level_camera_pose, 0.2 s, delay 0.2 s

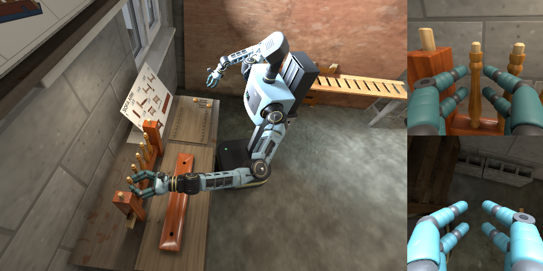R 104 1001 1276, -44 90 -7, -16 0 99, 19, tips 18 -18 131, 19 18 131, -19 17 131, -19 -17 131. L -230 726 302, -100 0 -3, -3 0 100, 21, tips 18 19 131, 19 -18 131, -19 -18 131, -19 19 131. Base. Camera 1742, 4 80 60, 100 -5 0
R526750569456590493484500599019t500500500i500500500m500500500r500500500 L442682326400500497497500600021t500500500i500500500m500500500r500500500 B500500500

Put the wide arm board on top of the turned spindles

R526750569456589493484500599019r500499500 L448667326400502497497497600021i500499500
